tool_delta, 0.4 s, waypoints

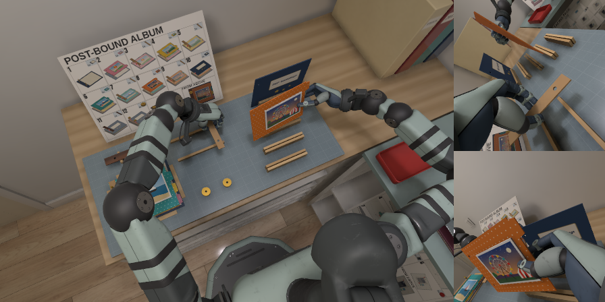R 214 779 455, -89 17 -42, -40 13 91, 0, tips 13 34 104, 18 46 106, 3 46 105, -11 48 103. L -41 853 416, 1 100 0, -92 1 -40, 17, tips 13 -25 104, 20 -54 105, 5 -54 105, -8 -35 49. Base. Camera 952, 1 93 37, 100 -1 0

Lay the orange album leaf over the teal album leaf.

R553487636504495557500t502516493i499491497m500495498r500501500 L529635480499500500485t500495499i499503499m500503499r500500500 B500500500
